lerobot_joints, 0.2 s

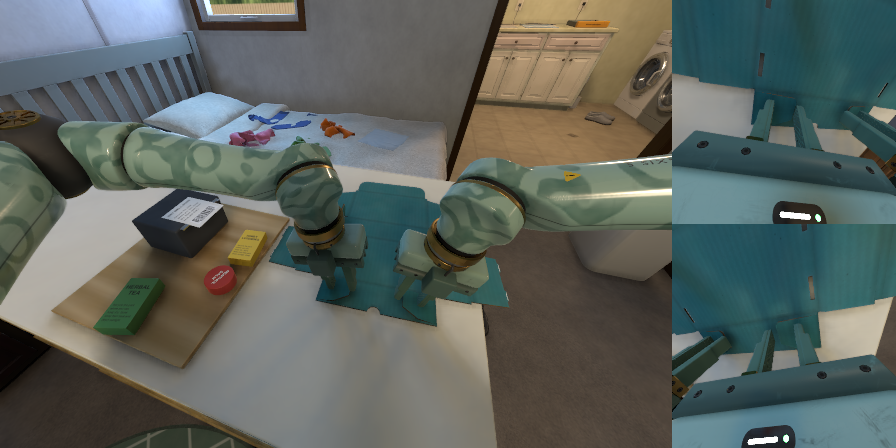R joints 129 24 -114 113 -96 68 -117, 489 -60 22, 3 20 -98, 0 -98 -20, 29. L joints 115 35 -99 117 -111 83 -123, 487 60 21, 4 -20 -98, 0 -98 20, 28. Torso joints 170. Base. Head 14 42. Camera 239 -2 390, 71 20 -67, 25 -97 -2
{"right_j1.pos": 128.9, "right_j2.pos": 24.4, "right_j3.pos": -114.5, "right_j4.pos": 112.5, "right_j5.pos": -96.0, "right_j6.pos": 68.5, "right_j7.pos": -116.8, "right_grip.pos": 26, "left_j1.pos": 114.7, "left_j2.pos": 35.3, "left_j3.pos": -99.3, "left_j4.pos": 116.9, "left_j5.pos": -111.1, "left_j6.pos": 82.9, "left_j7.pos": -122.7, "left_grip.pos": 26, "t1.pos": 170.4, "forward.pos": 0.0, "left.pos": 0.0, "turn_left.pos": 0.0, "pan.pos": 14.3, "tilt.pos": 41.9}

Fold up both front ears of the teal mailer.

{"right_j1.pos": 128.4, "right_j2.pos": 24.6, "right_j3.pos": -114.6, "right_j4.pos": 112.6, "right_j5.pos": -96.3, "right_j6.pos": 67.8, "right_j7.pos": -116.6, "right_grip.pos": 25, "left_j1.pos": 113.9, "left_j2.pos": 35.6, "left_j3.pos": -99.5, "left_j4.pos": 116.8, "left_j5.pos": -111.5, "left_j6.pos": 81.9, "left_j7.pos": -122.6, "left_grip.pos": 25, "t1.pos": 169.8, "forward.pos": 0.0, "left.pos": 0.1, "turn_left.pos": 0.0, "pan.pos": 14.3, "tilt.pos": 41.9}
